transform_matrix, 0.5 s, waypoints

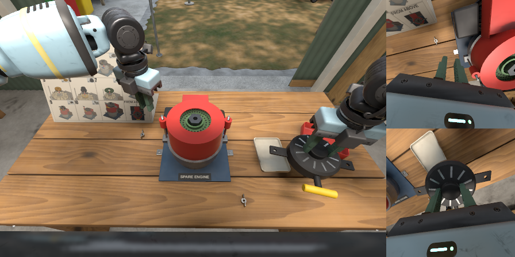R 402 -322 177, 0 -1 -100, -25 -97 1, 43. L 545 142 193, 0 -1 -100, -45 -89 1, 18. Base. Head 0 52. Camera 180 0 546, 62 0 -79, 0 -100 0
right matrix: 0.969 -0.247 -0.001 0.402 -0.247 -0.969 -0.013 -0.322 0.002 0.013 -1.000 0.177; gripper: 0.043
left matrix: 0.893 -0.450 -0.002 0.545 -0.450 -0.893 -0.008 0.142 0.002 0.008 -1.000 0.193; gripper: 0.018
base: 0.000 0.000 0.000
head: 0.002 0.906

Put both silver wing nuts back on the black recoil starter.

right matrix: 0.989 -0.146 -0.004 0.441 -0.146 -0.989 -0.011 -0.186 -0.002 0.012 -1.000 0.257; gripper: 0.028
left matrix: 1.000 -0.023 0.002 0.567 -0.023 -1.000 -0.004 0.201 0.002 0.004 -1.000 0.063
